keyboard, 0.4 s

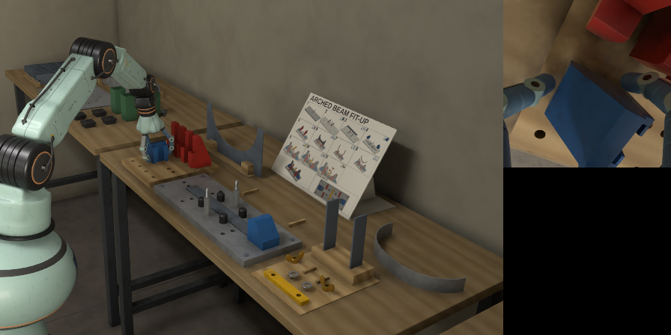R -308 800 1945, 14 99 9, 57 0 -82, 73, tips 0 -43 146, 39 22 147, -39 22 147. Base. Camera 1706, 1 40 92, 100 -4 0

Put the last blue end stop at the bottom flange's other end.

> f1 x10 thumb 0 1 0 index -6 -4 0 middle 1 0 -1
